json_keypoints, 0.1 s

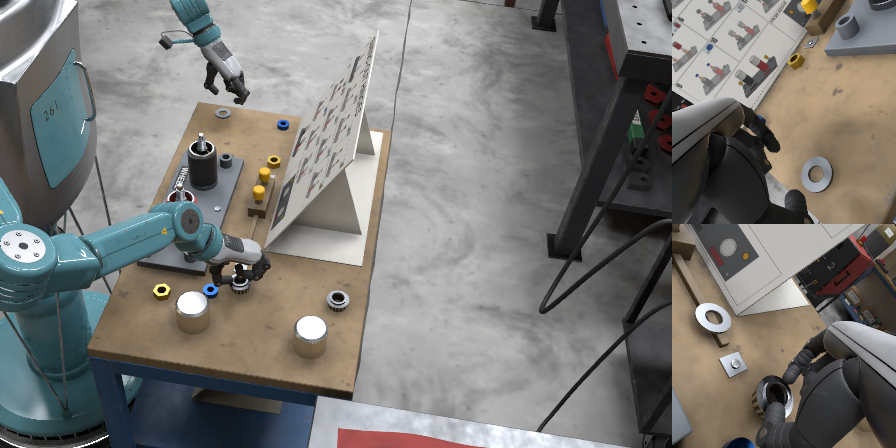R 509 -179 21, 2 1 -100, 91 41 2, 13, tips 17 26 107, 18 65 108, 6 44 66. L 356 341 33, 1 0 -100, -91 41 -1, 29, tips 16 -17 107, 16 -77 107, 6 -44 74. Base. Camera 728 -1095 1123, -4 71 -71, 99 14 8
{"right": {"points": [507.4, -179.5, 140.7, 494.2, -185.7, 20.5, 524.5, -172.2, 21.0], "thumb": [17.5, 26.3, 107.3], "index": [17.9, 65.3, 108.3], "middle": [6.1, 43.7, 65.7]}, "left": {"points": [354.9, 341.6, 152.8, 334.0, 351.1, 32.5, 378.6, 331.3, 33.1], "thumb": [16.0, -16.6, 106.7], "index": [16.2, -77.1, 107.3], "middle": [6.3, -43.6, 73.9]}, "base": [0.0, 0.0, 0.000]}

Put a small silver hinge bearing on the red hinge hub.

{"right": {"points": [506.1, -177.8, 181.7, 499.0, -181.4, 61.6, 517.0, -172.8, 61.9], "thumb": [18.0, 34.4, 103.4], "index": [19.0, 56.0, 103.8], "middle": [6.1, 43.7, 63.7]}, "left": {"points": [354.4, 341.6, 153.3, 333.8, 351.0, 33.0, 378.0, 331.4, 33.6], "thumb": [15.9, -16.3, 106.4], "index": [16.2, -77.2, 107.3], "middle": [6.3, -43.6, 73.2]}, "base": [-0.1, 0.1, 0.000]}
